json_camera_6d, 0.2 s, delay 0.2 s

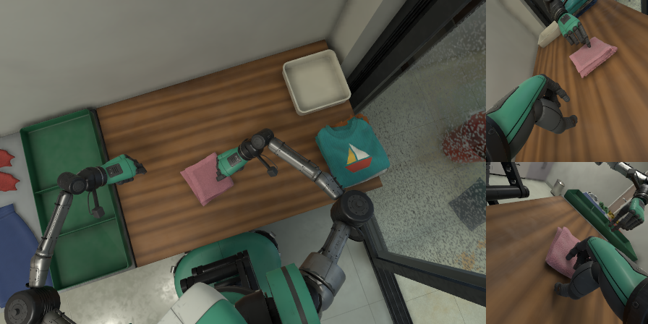R -53 43 1150, -17 28 95, -85 45 -28, 34, tips 15 13 124, 15 80 125, 6 43 75, -10 40 66, -21 39 60. L -348 44 1077, 8 13 99, -87 49 1, 18, tips 15 -24 125, 15 -70 126, 6 -43 75, -10 -41 66, -21 -39 60. Base. Camera 1164, 0 -17 -99
{"right": {"position": [-0.053, 0.043, 1.150], "rotation": [0.505, 0.848, -0.159, -0.847, 0.452, -0.282], "gripper": 0.034, "thumb": [0.015, 0.013, 0.124], "index": [0.015, 0.080, 0.125], "middle": [0.006, 0.043, 0.075], "ring": [-0.010, 0.040, 0.066], "little": [-0.021, 0.039, 0.060]}, "left": {"position": [-0.348, 0.044, 1.077], "rotation": [0.479, 0.864, -0.153, -0.874, 0.486, 0.010], "gripper": 0.018, "thumb": [0.015, -0.024, 0.125], "index": [0.015, -0.070, 0.126], "middle": [0.006, -0.043, 0.075], "ring": [-0.010, -0.041, 0.066], "little": [-0.021, -0.039, 0.060]}, "base": [0.000, 0.000, 0.000]}

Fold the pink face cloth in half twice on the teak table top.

{"right": {"position": [-0.059, 0.046, 1.149], "rotation": [0.507, 0.849, -0.152, -0.839, 0.444, -0.315], "gripper": 0.022, "thumb": [0.015, 0.021, 0.124], "index": [0.015, 0.071, 0.125], "middle": [0.006, 0.043, 0.075], "ring": [-0.010, 0.040, 0.066], "little": [-0.021, 0.039, 0.060]}, "left": {"position": [-0.348, 0.044, 1.077], "rotation": [0.479, 0.864, -0.153, -0.874, 0.486, 0.010], "gripper": 0.018, "thumb": [0.015, -0.023, 0.125], "index": [0.015, -0.070, 0.126], "middle": [0.006, -0.044, 0.074], "ring": [-0.010, -0.041, 0.066], "little": [-0.021, -0.039, 0.060]}, "base": [0.000, 0.000, 0.000]}
